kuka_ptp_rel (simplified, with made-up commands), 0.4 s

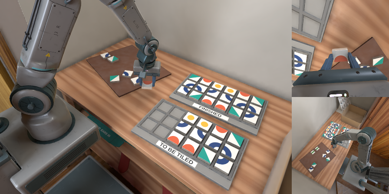R joints 38 25 22 124 -1 26 -51, 478 -110 895, 15 11 -98, -56 83 1, 47. Torso joints 507. Base. Camera -75 -561 1456, 57 47 -67, 64 -77 0

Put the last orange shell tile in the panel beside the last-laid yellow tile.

PTP_REL {A1 7.23, A2 1.93, A3 -4.42, A4 -4.37, A5 2.14, A6 1.26, A7 0.10}
GRIP(37.1)
